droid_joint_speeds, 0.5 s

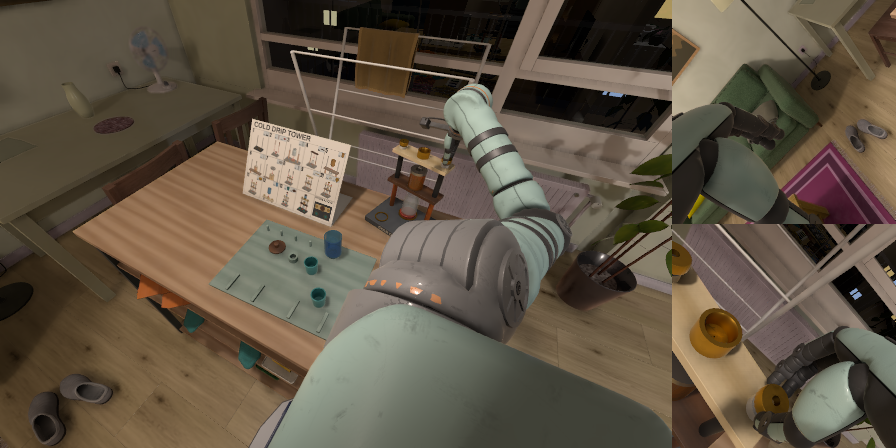R joints -36 53 65 89 67 -104 75, 54 -794 285, 1 1 -100, -5 -100 -1, 21, tips 13 22 104, 20 56 105, 5 57 105. L joints 81 86 -47 106 118 -103 73, 460 318 527, 0 0 -100, -100 0 0, 81, tips 13 10 103, 18 -89 104, 3 -90 105. Torso joints 425. Base. Head -63 46. Camera 29 -73 699, 31 -62 -72, -89 -46 0

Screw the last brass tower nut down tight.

[0.75, 0.19, -0.22, -0.50, 0.01, -1.55, 2.11, 0.92, 0.000, 0.000, 0.000, 0.000, -0.002, 0.000, 0.000, 0.000, 0.000, 0.00, 0.00, 0.00, 0.00, 0.00, 0.00, 0.00, 0.00, 0.000, 0.000, 0.000, 0.000, 0.000, 0.000, 0.000, 0.000, 0.000, 0.000, 0.000, 0.000, 0.000, 0.00, 0.00]
